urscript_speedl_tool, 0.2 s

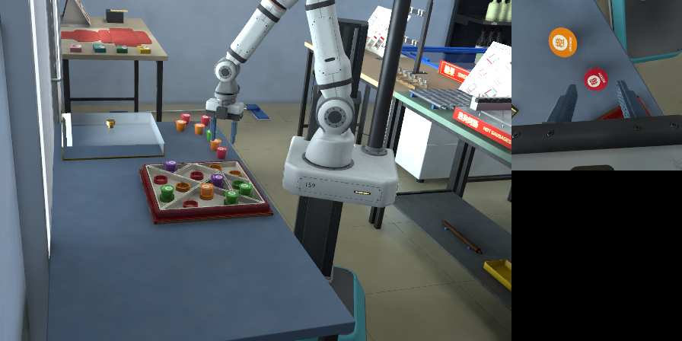R -49 628 1657, 0 100 0, 97 0 -23, 54. Base. Camera 1478, 4 40 91, 100 -9 0

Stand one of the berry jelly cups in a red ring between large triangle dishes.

speedl(in_tool([0.004, -0.003, 0.035, 0.00, -0.01, -0.04]), a=5)
rq_move(130)
set_base([0.000, 0.000, 0.00])
